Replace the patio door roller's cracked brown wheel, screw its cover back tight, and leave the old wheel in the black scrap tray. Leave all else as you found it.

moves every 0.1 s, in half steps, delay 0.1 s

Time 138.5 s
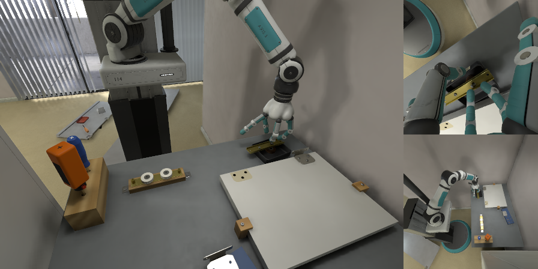C536 R572607399500600500538500408042t500471647i612464629m517524646r483523646l387463629e497480426

R500496502
hold
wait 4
R501502504
R505506507
R505506507
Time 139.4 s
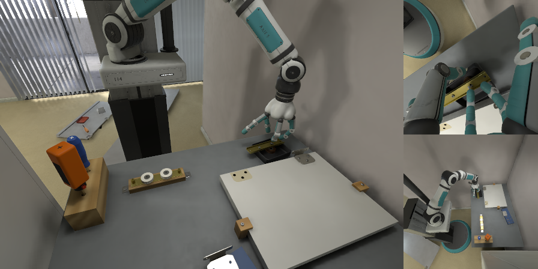C536 R573608400500600500538500408042t500471647i612464629m517524646r483523646l387463629e498481427

R501504504
R496504501
hold
R494500499
R494500499
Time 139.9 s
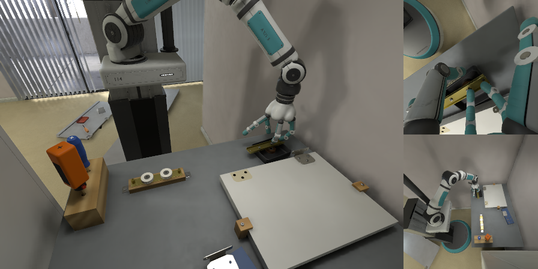C536 R574609400500600500538500408042t500471647i612464629m517524646r483523646l387463629e499482427

R494500499
R494498499
R492498500
hold
R494498503
